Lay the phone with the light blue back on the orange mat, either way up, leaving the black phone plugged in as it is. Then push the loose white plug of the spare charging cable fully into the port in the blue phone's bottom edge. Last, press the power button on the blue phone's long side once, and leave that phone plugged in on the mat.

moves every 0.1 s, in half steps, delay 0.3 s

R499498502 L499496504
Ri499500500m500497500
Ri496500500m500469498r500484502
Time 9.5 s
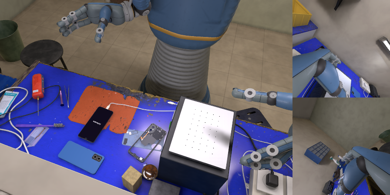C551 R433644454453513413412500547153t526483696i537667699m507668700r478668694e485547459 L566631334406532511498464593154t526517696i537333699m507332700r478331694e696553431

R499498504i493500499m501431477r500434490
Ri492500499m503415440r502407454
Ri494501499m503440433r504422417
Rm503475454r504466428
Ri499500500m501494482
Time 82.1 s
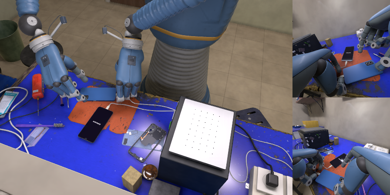C551 R434688414550587505511500401055t526519698i527630700m511570619r482565606e386570532 L471702418477597494489503599010t529451676i532399678m511430619r481435606e562569427

L535442498503512521500e575470461
L535444498503512521500e580472460
L530452502503510518500e568480468
L523462501503508515500e553486477
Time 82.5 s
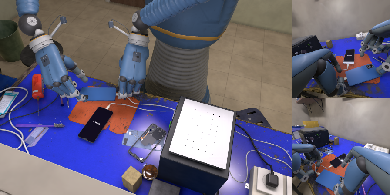C551 R434688414550587505511500401055t526519698i527630700m511570619r482565606e386570532 L474695418469595496493502600010t529451676i532399678m511430619r481435606e568563423

L516476503502506510500e537494484
L510486501e516500493
hold
hold
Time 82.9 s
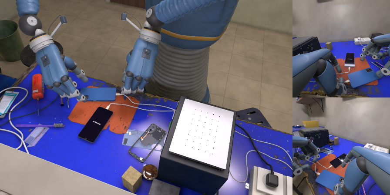C551 R434688414550587505511500401055t526519698i527630700m511570619r482565606e386570532 L478687418459591499499500600010t529451676i532399678m511430619r481435606e581558417

hold
hold
hold
hold
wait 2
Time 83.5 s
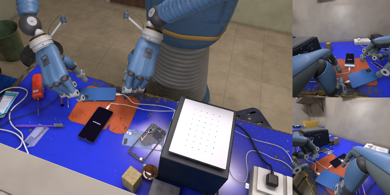C551 R434688414550587505511500401055t526519698i527630700m511570619r482565606e386570532 L478686418458591500500500600010t529451676i532399678m511430619r481435606e583557416

R501486508501502498500t500493500i500508500 L507490504500502503500t500507500i499492500
R498476514t500484500i500516500 L512484507500504506500t500513504i497484508
R493456528500504494500t500484500i500515500 L520470517501506508500t498516511i496484511
R489440538499506492500t500490500 L526458525501508511500t496510509i498491508
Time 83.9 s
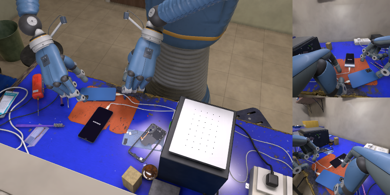C551 R434687414550587505511500401058t526517698i527632700m511570619r482565606e386570532 L479686418458591500500500600012t529452676i531398678m511430619r481435606e583557416

R483422548500510487500 L531446531500512516500t496505506
R482410556502510486500 L537438534501514517500t500502501
R482410556504510485500 L537440534501514517500
R485420550503508487500 L534446531503512515500t501500499
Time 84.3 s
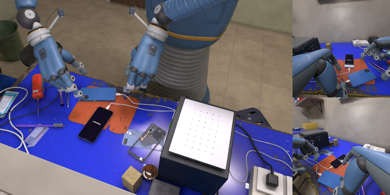C551 R432681419553585503508499400080t526502698i527647700m511570619r482565606e384568538 L481681421454589502503500600035t526467686i528382689m511430619r481435606e588555415

R488438539503504490500 L526458525503510513500t501500500
R493456528504502493500 L517472517502508510500
R496474515 L511482509
R499486507
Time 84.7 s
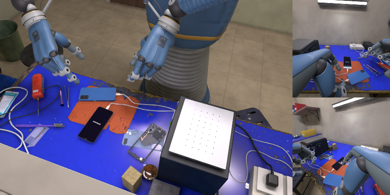C551 R430667427559581499501499400081t526501698i527647700m511570619r482565606e382563553 L486671426446584506511500599036t527468686i528382689m511430619r481435606e599551412

hold
hold
hold
hold
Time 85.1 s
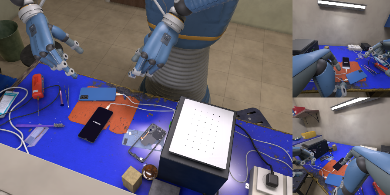C551 R428663429561579500500500400081t526501698i527647700m511570619r482565606e382562558 L488668428443582508514500599036t528468687i528382689m511430619r481435606e604550411

hold
hold
hold
hold
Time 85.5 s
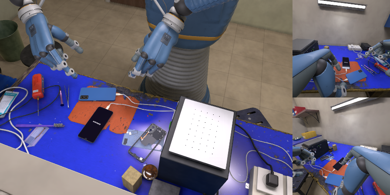C551 R428663430561579501500500400081t526501698i527647700m511570619r482565606e382562558 L488668428443582508514500599036t528468687i528382689m511430619r481435606e605550411

hold
hold
hold
hold
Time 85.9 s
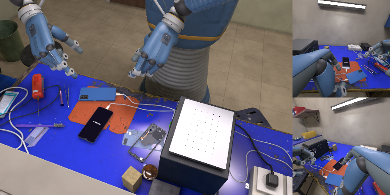C551 R428663430561579501500500400081t526501698i527647700m511570619r482565606e382562558 L488668428443582508514500599036t528468687i528382689m511430619r481435606e605550411

done
